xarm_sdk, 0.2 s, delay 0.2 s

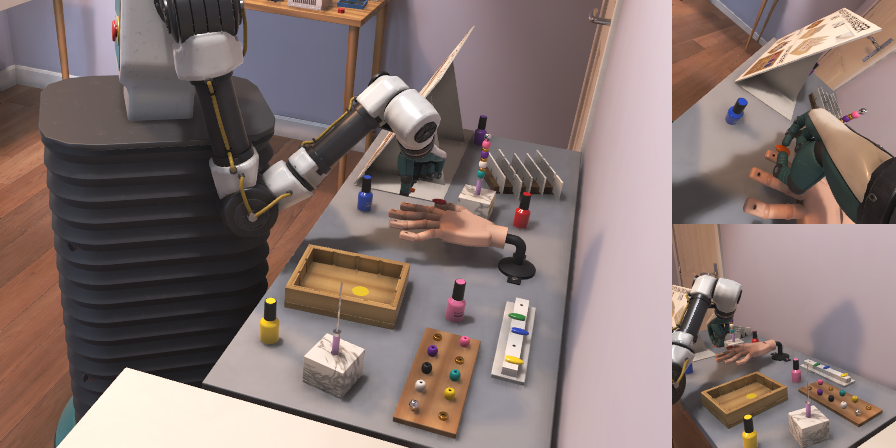R 421 -149 85, 2 2 -100, 61 79 3, 3, tips 18 34 106, 19 58 108, 7 45 64, -10 42 57, -22 41 52. Camera -132 -1349 761, 28 82 -50, 96 -28 7
arm.set_servo_cartesian([421.3, -148.6, 85.4, 178.4, 0.2, 142.7])
arm.set_gripper_position(25)
arm.move_thumb(18.0, 33.8, 105.8)
arm.move_index(18.8, 58.3, 107.9)
arm.move_middle(6.5, 45.0, 64.1)
arm.move_ring(-9.9, 42.4, 57.2)
arm.move_little(-21.5, 41.1, 52.2)

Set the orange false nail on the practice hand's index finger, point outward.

arm.set_servo_cartesian([420.5, -149.0, 83.1, 178.3, 0.0, 142.8])
arm.set_gripper_position(5)
arm.move_thumb(18.3, 35.5, 104.6)
arm.move_index(19.3, 55.2, 105.9)
arm.move_middle(6.5, 44.5, 64.9)
arm.move_ring(-10.2, 41.8, 57.3)
arm.move_little(-20.9, 40.4, 52.8)
